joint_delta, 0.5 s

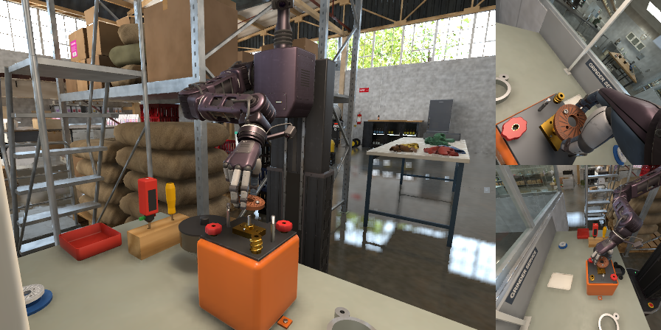R joints 70 -4 -93 82 34 -76 77, 489 185 244, 0 0 -100, 96 27 0, 57, tips 12 7 105, 20 79 107, 5 76 105, -9 34 48, -18 35 43. Torso joints 784. Base. Camera 904 507 409, -78 -60 -18, -61 79 0

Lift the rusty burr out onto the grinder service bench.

R505501506505505493498485t501517498i500496500m500489499r500501499l500500500 B500500500
